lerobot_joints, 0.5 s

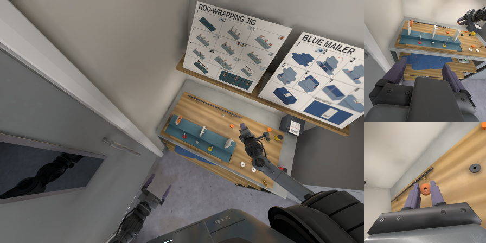R joints -36 39 -10 103 28 -29 -89, 352 -487 146, 71 -38 -59, -71 -45 -55, 28. L joints -52 31 -15 120 -16 4 -2, 201 104 201, 60 -68 -42, -75 -66 0, 94. Torso joints 650. Base. Camera 213 -17 957, 34 -11 -93, -31 -95 0
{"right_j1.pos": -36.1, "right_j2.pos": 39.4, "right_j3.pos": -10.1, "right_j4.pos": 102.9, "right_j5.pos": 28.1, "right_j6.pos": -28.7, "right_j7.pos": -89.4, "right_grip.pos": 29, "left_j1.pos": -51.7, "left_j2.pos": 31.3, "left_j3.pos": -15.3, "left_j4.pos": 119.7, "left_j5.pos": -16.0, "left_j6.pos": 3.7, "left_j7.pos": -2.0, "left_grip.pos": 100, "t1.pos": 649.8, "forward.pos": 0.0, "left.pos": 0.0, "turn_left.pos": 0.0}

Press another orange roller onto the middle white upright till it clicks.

{"right_j1.pos": -36.8, "right_j2.pos": 28.5, "right_j3.pos": -12.4, "right_j4.pos": 112.4, "right_j5.pos": 25.7, "right_j6.pos": -25.7, "right_j7.pos": -72.9, "right_grip.pos": 18, "left_j1.pos": -51.8, "left_j2.pos": 31.3, "left_j3.pos": -15.3, "left_j4.pos": 119.7, "left_j5.pos": -15.9, "left_j6.pos": 3.7, "left_j7.pos": -2.0, "left_grip.pos": 100, "t1.pos": 649.8, "forward.pos": -0.1, "left.pos": -0.1, "turn_left.pos": 0.0}
